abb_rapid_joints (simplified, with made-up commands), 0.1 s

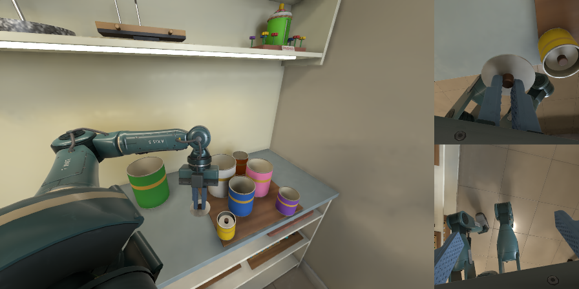R joints 131 52 -103 115 -59 98 -118, 361 -208 302, 0 0 -100, 0 -100 0, 110. L joints 92 81 -88 126 -72 95 -97, 299 304 147, -22 -17 -96, 62 -79 0, 12. Torso joints 266. Base. Head 41 27. Camera 99 60 511, 67 58 -45, 66 -76 0
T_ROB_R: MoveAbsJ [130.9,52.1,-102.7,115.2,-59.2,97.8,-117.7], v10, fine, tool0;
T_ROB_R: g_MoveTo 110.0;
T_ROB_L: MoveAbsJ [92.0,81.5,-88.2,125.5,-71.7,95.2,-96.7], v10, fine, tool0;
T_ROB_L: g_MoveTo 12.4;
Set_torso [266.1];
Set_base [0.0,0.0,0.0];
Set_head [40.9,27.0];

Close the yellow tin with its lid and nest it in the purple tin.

T_ROB_L: MoveAbsJ [91.7,70.8,-87.1,120.7,-71.3,94.3,-92.9], v500, fine, tool0;
T_ROB_L: g_MoveTo 0.0;
